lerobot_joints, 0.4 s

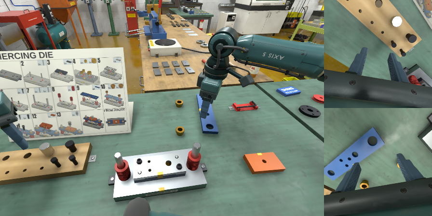R joints 99 47 -93 99 -84 93 -2, 474 -218 108, 0 0 -100, -81 59 -1, 76. L joints 101 73 -82 125 -77 103 -97, 347 298 150, 1 1 -100, 49 -87 0, 44. Torso joints 339. Base. Head -8 40. Camera 114 -12 427, 76 -11 -64, -14 -99 0
{"right_j1.pos": 99.0, "right_j2.pos": 46.8, "right_j3.pos": -92.8, "right_j4.pos": 99.0, "right_j5.pos": -83.6, "right_j6.pos": 92.8, "right_j7.pos": -1.6, "right_grip.pos": 69, "left_j1.pos": 100.9, "left_j2.pos": 73.0, "left_j3.pos": -82.4, "left_j4.pos": 125.0, "left_j5.pos": -77.3, "left_j6.pos": 102.9, "left_j7.pos": -97.1, "left_grip.pos": 40, "t1.pos": 339.3, "forward.pos": 0.0, "left.pos": 0.0, "turn_left.pos": 0.0, "pan.pos": -8.0, "tilt.pos": 40.0}

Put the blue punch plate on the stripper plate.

{"right_j1.pos": 96.4, "right_j2.pos": 44.5, "right_j3.pos": -94.0, "right_j4.pos": 88.2, "right_j5.pos": -85.9, "right_j6.pos": 90.6, "right_j7.pos": 20.8, "right_grip.pos": 69, "left_j1.pos": 100.9, "left_j2.pos": 72.9, "left_j3.pos": -82.4, "left_j4.pos": 124.9, "left_j5.pos": -77.3, "left_j6.pos": 102.9, "left_j7.pos": -97.1, "left_grip.pos": 40, "t1.pos": 339.3, "forward.pos": -0.2, "left.pos": -0.1, "turn_left.pos": 0.0, "pan.pos": -7.9, "tilt.pos": 40.1}
